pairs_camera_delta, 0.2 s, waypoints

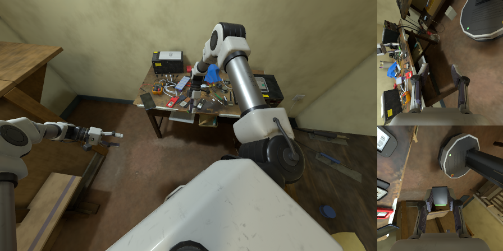R 25 -103 825, -11 87 49, 40 49 -78, 33. L -376 81 676, 78 26 57, -50 81 30, 52. Camera 739, 0 -54 -84

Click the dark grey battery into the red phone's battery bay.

R: position x=-49 y=+29 z=-17 rotation rx=-8.7 ry=+2.6 rz=+5.1 grip=-33 | L: position x=+11 y=-2 z=+0 rotation rx=+7.7 ry=+7.0 rz=-0.1
